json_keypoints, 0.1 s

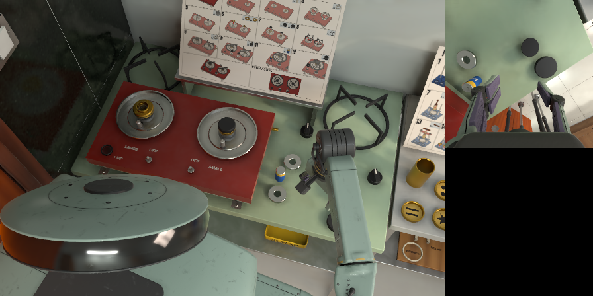R 539 -222 849, 0 0 -100, -50 -86 0, 72. Base. Camera 32 -237 1918, 43 24 -87, 41 -91 -5
{"arm": {"points": [539.5, -222.2, 968.9, 562.6, -182.2, 849.0, 516.3, -261.4, 848.8]}, "base": [0.0, 0.0, 0.000]}

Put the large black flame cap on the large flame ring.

{"arm": {"points": [527.3, -266.6, 950.9, 550.2, -226.6, 831.0, 504.0, -305.9, 830.8]}, "base": [-0.1, -0.2, 0.000]}
